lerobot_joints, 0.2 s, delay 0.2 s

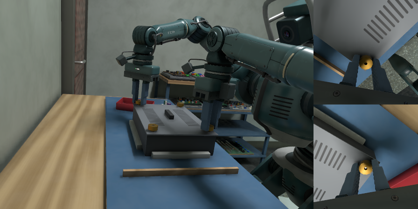R joints 130 13 -133 74 -43 78 173, 530 -113 90, 0 -1 -100, 72 -70 0, 24. L joints 106 38 -83 112 -72 101 -165, 381 122 92, 0 0 -100, -88 -48 0, 24. Torso joints 249. Base. Camera 648 643 272, -22 -94 -24, -97 20 10
{"right_j1.pos": 130.1, "right_j2.pos": 13.4, "right_j3.pos": -133.3, "right_j4.pos": 73.6, "right_j5.pos": -42.9, "right_j6.pos": 77.6, "right_j7.pos": 173.3, "right_grip.pos": 22, "left_j1.pos": 105.9, "left_j2.pos": 38.0, "left_j3.pos": -82.6, "left_j4.pos": 112.2, "left_j5.pos": -71.5, "left_j6.pos": 100.7, "left_j7.pos": -164.6, "left_grip.pos": 22, "t1.pos": 249.4, "forward.pos": 0.0, "left.pos": 0.0, "turn_left.pos": 0.0}

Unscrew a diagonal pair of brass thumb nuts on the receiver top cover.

{"right_j1.pos": 129.5, "right_j2.pos": 13.9, "right_j3.pos": -132.1, "right_j4.pos": 73.5, "right_j5.pos": -44.0, "right_j6.pos": 78.2, "right_j7.pos": 167.3, "right_grip.pos": 0, "left_j1.pos": 106.4, "left_j2.pos": 37.9, "left_j3.pos": -83.2, "left_j4.pos": 112.3, "left_j5.pos": -71.7, "left_j6.pos": 100.5, "left_j7.pos": -158.1, "left_grip.pos": 0, "t1.pos": 249.5, "forward.pos": -0.1, "left.pos": 0.0, "turn_left.pos": 0.0}
